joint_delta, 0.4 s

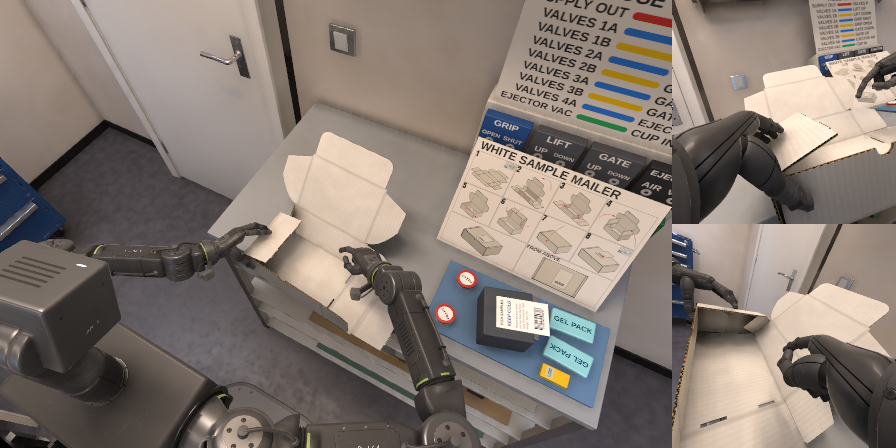R joints 66 63 -76 107 102 -38 -5, 501 -154 921, -10 40 -91, 75 63 19, 0, tips 27 65 79, 24 93 102, 4 33 53, -8 32 49, -18 31 46. L joints 27 58 -59 132 -10 -41 100, 458 89 897, 37 -58 -73, -89 -1 -45, 81, tips 13 9 103, 18 -89 104, 3 -90 105, -11 -89 102, -24 -88 86. Torso joints 688. Base. Camera 104 -388 1838, 46 30 -84, 49 -87 -5

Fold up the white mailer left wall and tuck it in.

R416487596315728504355500t500500500i500499500m500500500r500500500l500500500 L504497494491518499499491t500497500i500500500m496523500r499501501l500500500 B500500500
